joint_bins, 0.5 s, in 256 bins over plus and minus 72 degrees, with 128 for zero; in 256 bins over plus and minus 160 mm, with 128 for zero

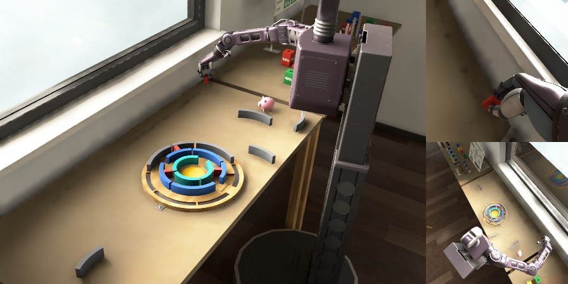R joints 54 64 -68 66 93 -39 -21, 547 -419 868, 0 0 -100, 97 24 0, 9, tips 13 29 104, 20 51 105, 6 51 106, -8 34 51, -17 31 47. Torso joints 696. Base. Camera -19 1441 1847, 22 -79 -56, -96 -29 3

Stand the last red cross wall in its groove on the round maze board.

131 141 124 169 119 125 140 0 128 128 128 128 128 128 128 128 128 128 128 128 128 128 128 128 128 128 128
